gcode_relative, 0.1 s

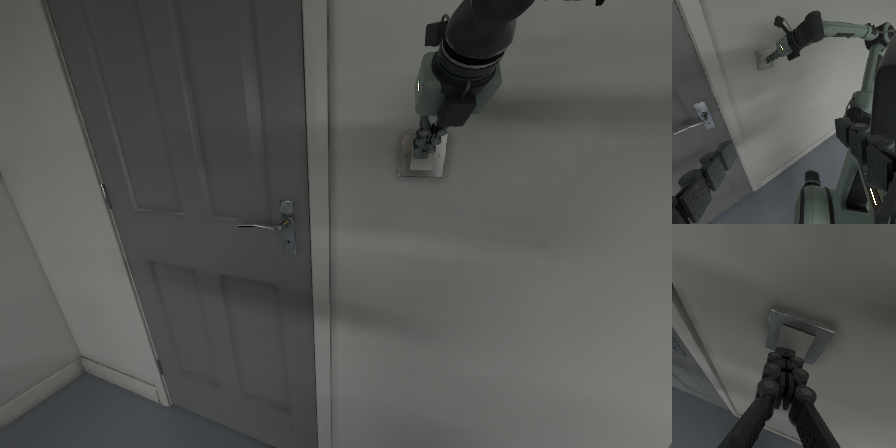R 460 -384 1206, 70 -46 -54, -55 -83 0, 0. L 325 86 1273, 14 -91 -39, -95 -23 20, 116. Camera 151 -43 1199, 84 -44 -30, -46 -89 0

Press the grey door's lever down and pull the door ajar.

T1 G91 G1 X-18.5 Y3.0 Z4.6 A0.1 B0.2 C0.0 S40.0
